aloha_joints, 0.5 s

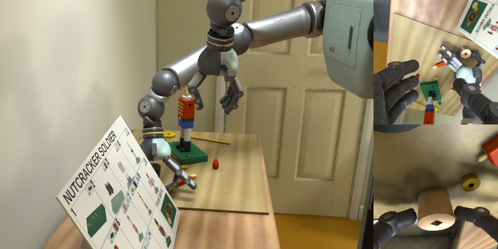R joints 82 -10 -124 33 -43 39 -28, 650 100 27, -6 41 -91, -100 -2 6, 44, tips 0 -32 130, 23 103 129, 0 30 131, -23 99 132. L joints 129 44 -120 110 -64 29 -17, 516 180 302, 3 -24 -97, 100 9 1, 45, tips 0 33 145, 23 -30 146, 0 -30 146, -23 -30 146. Torso joints 778. Base. Camera 668 1179 590, -8 -94 -32, -100 8 2
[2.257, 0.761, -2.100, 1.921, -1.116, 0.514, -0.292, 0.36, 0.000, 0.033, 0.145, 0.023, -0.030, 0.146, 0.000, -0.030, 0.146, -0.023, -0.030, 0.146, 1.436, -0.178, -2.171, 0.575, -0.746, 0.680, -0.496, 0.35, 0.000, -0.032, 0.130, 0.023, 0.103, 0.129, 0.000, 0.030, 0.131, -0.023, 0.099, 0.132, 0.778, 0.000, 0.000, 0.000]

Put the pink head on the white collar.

[2.257, 0.760, -2.100, 1.921, -1.116, 0.514, -0.292, 0.36, 0.000, 0.032, 0.144, 0.023, -0.030, 0.146, 0.000, -0.030, 0.146, -0.023, -0.030, 0.146, 1.436, -0.176, -2.170, 0.579, -0.747, 0.677, -0.496, 0.19, 0.000, -0.028, 0.130, 0.023, 0.098, 0.133, 0.000, 0.016, 0.126, -0.023, 0.098, 0.133, 0.778, 0.000, 0.000, 0.000]
